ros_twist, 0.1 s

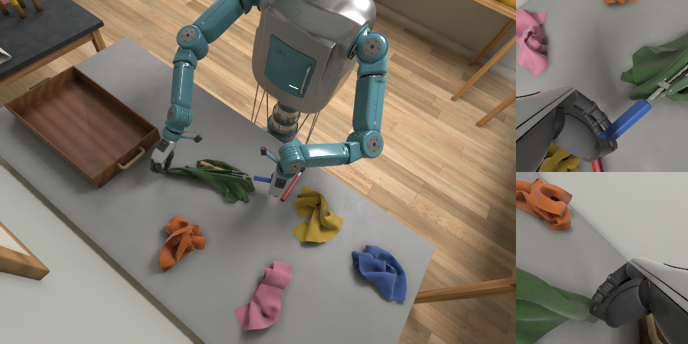R 684 -145 829, 14 0 -99, 99 0 14, 0, tips 17 42 123, 21 56 124, 5 57 124. L 478 217 873, -49 -26 -83, -74 -38 55, 13, tips 15 -31 124, 22 -59 125, 4 -59 125. Base. Camera 949 357 1792, -44 -20 -87, -60 79 12

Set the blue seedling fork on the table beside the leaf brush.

right_twist: {linear: {x: 0.000, y: 0.000, z: 0.000}, angular: {x: 0.00, y: 0.00, z: 0.00}}
right_gripper: {position: 0.000}
right_thumb: {thumb_x: 0.000, thumb_y: 0.000, thumb_z: 0.000}
right_index: {index_x: 0.000, index_y: 0.000, index_z: 0.000}
right_middle: {middle_x: 0.000, middle_y: 0.000, middle_z: 0.000}
left_twist: {linear: {x: 0.039, y: 0.005, z: 0.009}, angular: {x: 0.15, y: -0.32, z: -0.44}}
left_gripper: {position: 0.000}
left_thumb: {thumb_x: 0.000, thumb_y: 0.000, thumb_z: 0.000}
left_index: {index_x: 0.000, index_y: 0.000, index_z: 0.000}
left_middle: {middle_x: 0.000, middle_y: 0.000, middle_z: 0.000}
cmd_vel: {linear: {x: 0.000, y: 0.000}, angular: {z: 0.00}}
